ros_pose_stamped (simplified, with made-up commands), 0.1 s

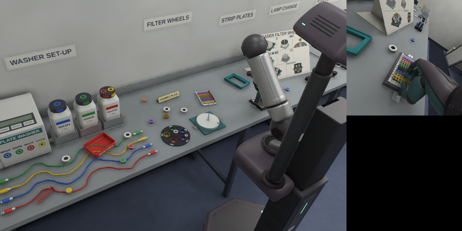R 421 -290 19, 16 2 -99, 0 -100 -2, 5, tips 17 32 107, 18 60 108, 7 45 62, -10 43 55, -22 41 51. Base. Camera -414 889 1007, 63 -44 -64, -53 -85 6
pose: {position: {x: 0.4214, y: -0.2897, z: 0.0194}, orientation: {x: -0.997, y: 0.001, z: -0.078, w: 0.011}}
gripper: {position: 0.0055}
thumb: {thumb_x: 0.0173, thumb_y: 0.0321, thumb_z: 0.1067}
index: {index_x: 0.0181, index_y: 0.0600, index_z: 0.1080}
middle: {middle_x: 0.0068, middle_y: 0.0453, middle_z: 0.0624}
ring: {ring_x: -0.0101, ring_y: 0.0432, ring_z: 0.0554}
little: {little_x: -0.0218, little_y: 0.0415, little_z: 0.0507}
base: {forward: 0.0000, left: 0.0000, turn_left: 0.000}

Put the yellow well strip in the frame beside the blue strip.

pose: {position: {x: 0.4218, y: -0.2895, z: 0.0166}, orientation: {x: -0.997, y: 0.001, z: -0.078, w: 0.011}}
gripper: {position: 0.0000}
thumb: {thumb_x: 0.0181, thumb_y: 0.0359, thumb_z: 0.1034}
index: {index_x: 0.0190, index_y: 0.0540, index_z: 0.1049}
middle: {middle_x: 0.0068, middle_y: 0.0444, middle_z: 0.0629}
ring: {ring_x: -0.0102, ring_y: 0.0435, ring_z: 0.0552}
little: {little_x: -0.0214, little_y: 0.0415, little_z: 0.0507}
base: {forward: 0.0000, left: 0.0001, turn_left: 0.000}
